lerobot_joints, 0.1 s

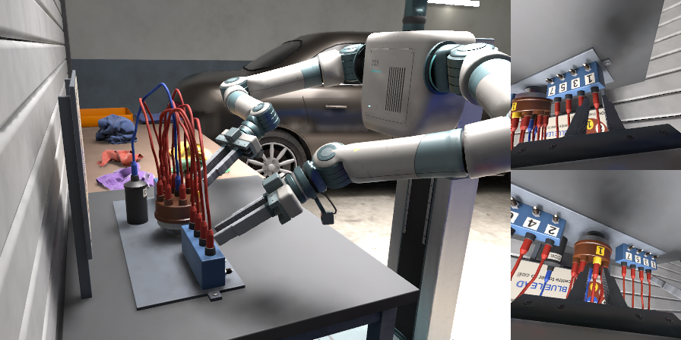R joints 74 29 -94 117 14 -70 82, 689 -8 146, 79 29 -54, -35 94 0, 30. L joints 73 59 -95 111 21 -36 68, 731 270 119, 79 -29 -55, 34 94 0, 30. Torso joints 739. Base. Camera 964 982 471, -38 -88 -28, -92 39 2
{"right_j1.pos": 73.7, "right_j2.pos": 29.0, "right_j3.pos": -94.3, "right_j4.pos": 117.0, "right_j5.pos": 14.4, "right_j6.pos": -70.2, "right_j7.pos": 82.0, "right_grip.pos": 23, "left_j1.pos": 72.8, "left_j2.pos": 58.6, "left_j3.pos": -94.7, "left_j4.pos": 110.7, "left_j5.pos": 20.8, "left_j6.pos": -36.2, "left_j7.pos": 68.1, "left_grip.pos": 23, "t1.pos": 739.1, "forward.pos": 0.0, "left.pos": 0.0, "turn_left.pos": 0.0}

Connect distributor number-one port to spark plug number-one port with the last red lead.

{"right_j1.pos": 75.4, "right_j2.pos": 31.2, "right_j3.pos": -93.8, "right_j4.pos": 127.8, "right_j5.pos": 15.7, "right_j6.pos": -78.6, "right_j7.pos": 83.8, "right_grip.pos": 23, "left_j1.pos": 74.5, "left_j2.pos": 65.3, "left_j3.pos": -94.3, "left_j4.pos": 120.8, "left_j5.pos": 22.0, "left_j6.pos": -39.8, "left_j7.pos": 67.8, "left_grip.pos": 23, "t1.pos": 739.2, "forward.pos": 0.0, "left.pos": 0.1, "turn_left.pos": 0.0}
